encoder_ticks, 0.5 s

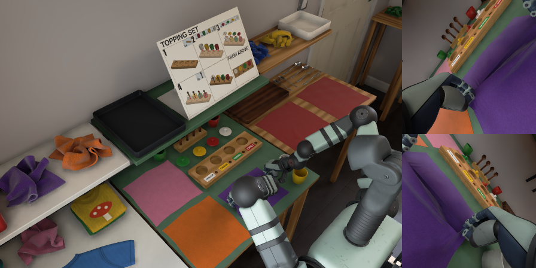R joints 131 42 36 126 43 25 -17, 476 -220 24, 0 0 -100, 100 -1 0, 0, tips 14 38 101, 17 49 106, 4 49 104, -10 44 102. L joints 126 -7 51 108 53 12 21, 478 -15 24, -1 0 -100, -100 0 1, 0, tips 16 -44 99, 16 -53 105, 3 -50 104, -10 -48 102. Torso joints 608. Base. Camera -8 626 1165, 54 -49 -69, -68 -73 -1
3540,2523,2454,3486,2542,2332,1851,0,14,38,101,17,49,106,4,49,104,-10,44,102,3478,1973,2625,3277,2646,2186,2284,0,16,-44,99,16,-53,105,3,-50,104,-10,-48,102,608,0,0,2048

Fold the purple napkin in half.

3604,2527,2464,3494,2575,2272,1867,0,17,63,86,16,24,94,4,38,100,-11,41,102,3530,1996,2651,3288,2656,2137,2272,0,18,-63,87,17,-30,95,4,-41,101,-10,-44,102,609,0,0,2048
